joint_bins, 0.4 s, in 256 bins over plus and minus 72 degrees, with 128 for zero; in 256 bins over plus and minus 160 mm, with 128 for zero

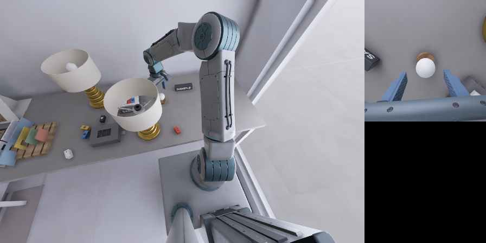R joints 11 37 38 96 -27 56 -6, 568 149 104, 0 -1 -100, -68 73 0, 69. Torso joints 481. Base. Head -12 59. Camera -11 135 657, 51 -11 -85, -21 -98 0

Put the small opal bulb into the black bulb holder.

125 134 124 131 124 119 131 159 128 128 128 128 128 128
